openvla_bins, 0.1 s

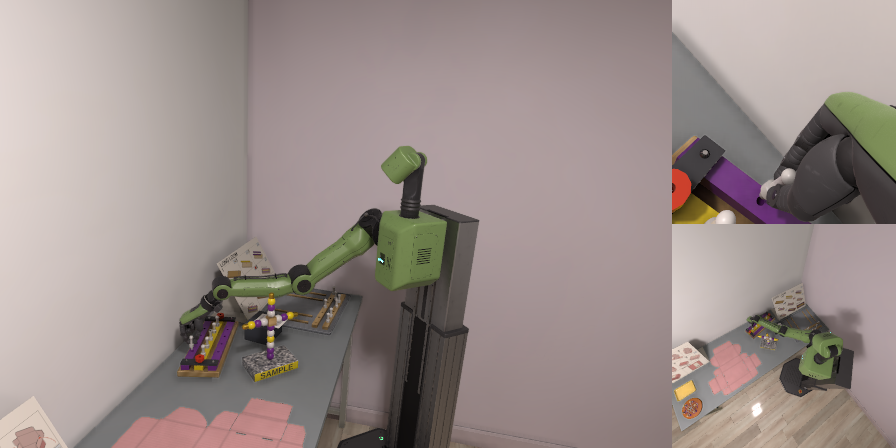R -513 414 1448, -6 96 27, -99 -2 -15, 0, tips 16 38 124, 16 57 125, 6 45 63, -10 43 56. Base. Camera 895, 6 -96 -26

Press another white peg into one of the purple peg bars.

128 128 129 128 128 128 0 128 128 128 128 128 128 128 128 128 128 128 128 128 128 128
